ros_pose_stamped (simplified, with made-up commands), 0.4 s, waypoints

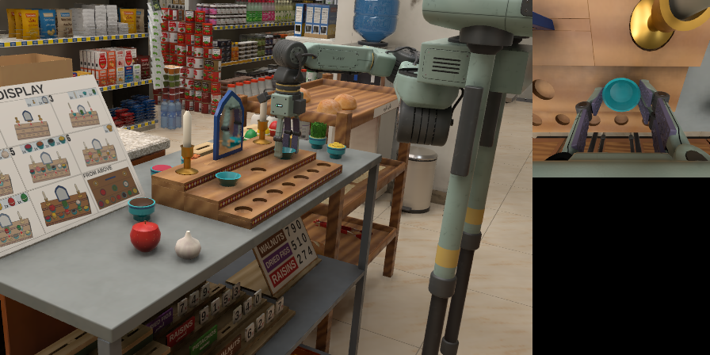R 585 -37 70, -1 0 -100, 0 -100 0, 55. Base. Camera -90 1286 475, 46 -83 -31, -87 -50 5
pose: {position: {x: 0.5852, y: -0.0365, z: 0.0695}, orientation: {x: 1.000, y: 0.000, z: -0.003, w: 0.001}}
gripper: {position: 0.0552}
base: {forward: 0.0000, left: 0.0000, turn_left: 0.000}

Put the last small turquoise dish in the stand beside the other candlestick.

pose: {position: {x: 0.5857, y: -0.0363, z: 0.0691}, orientation: {x: 1.000, y: -0.003, z: -0.003, w: -0.001}}
gripper: {position: 0.0704}
base: {forward: 0.0004, left: 0.0004, turn_left: 0.000}
